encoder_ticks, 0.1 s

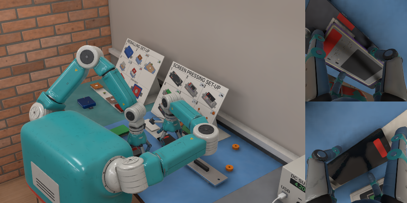R joints 93 34 -69 88 -88 94 -101, 483 -60 23, -1 1 -100, 99 -10 -1, 80, tips 0 -46 123, 92 0 112, 0 47 123, -92 0 112. L joints 150 17 -117 111 -31 38 61, 294 -39 30, -3 -5 -100, 96 -28 -2, 68, tips 0 40 123, 83 0 118, 0 -42 123, -82 0 119. Torso joints 292. Base. Camera -498 -955 938, 62 63 -47, 71 -71 -3
3103,2430,1268,3050,1044,3116,903,80,0,-46,123,92,0,112,0,47,123,-92,0,112,3754,2246,713,3313,1693,2481,2745,68,0,40,123,83,0,118,0,-42,123,-82,0,119,292,0,0,2048

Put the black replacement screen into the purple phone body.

3103,2430,1268,3050,1044,3116,903,69,0,-38,123,96,0,108,0,39,123,-96,0,108,3755,2245,713,3314,1693,2480,2746,54,0,25,120,81,0,119,0,-19,118,-82,0,120,292,0,0,2048
